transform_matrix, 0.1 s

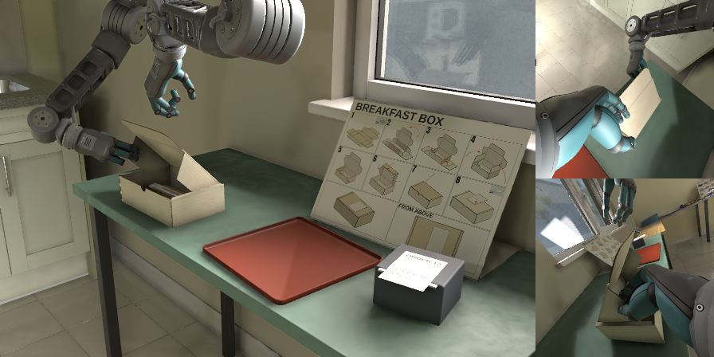R 109 -208 922, -86 -13 -50, -16 99 2, 0, tips 16 41 123, 24 53 125, 6 52 125, -10 43 56. L 49 -17 1081, -66 -25 -70, -74 32 59, 36, tips 15 -21 124, 24 -73 125, 6 -72 125, -10 -40 66. Base. Camera 507 1123 1330, -48 -81 -33, -86 51 0
right matrix: -0.492 -0.157 -0.857 0.109 -0.094 0.987 -0.127 -0.208 0.866 0.018 -0.500 0.922; gripper: 0.000; thumb: 0.016 0.041 0.123; index: 0.024 0.053 0.125; middle: 0.006 0.052 0.125; ring: -0.010 0.043 0.056
left matrix: -0.081 -0.743 -0.664 0.049 -0.912 0.324 -0.252 -0.017 0.402 0.585 -0.704 1.081; gripper: 0.036; thumb: 0.015 -0.021 0.124; index: 0.024 -0.073 0.125; middle: 0.006 -0.072 0.125; ring: -0.010 -0.040 0.066
base: 0.000 0.000 0.000

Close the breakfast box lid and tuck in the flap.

right matrix: -0.495 -0.155 -0.855 0.109 -0.092 0.988 -0.126 -0.207 0.864 0.016 -0.503 0.921; thumb: 0.020 0.069 0.110; index: 0.022 0.046 0.122; middle: 0.004 0.030 0.109
left matrix: -0.079 -0.742 -0.665 0.049 -0.915 0.320 -0.248 -0.017 0.397 0.589 -0.704 1.081; index: 0.024 -0.072 0.125; ring: -0.010 -0.041 0.065
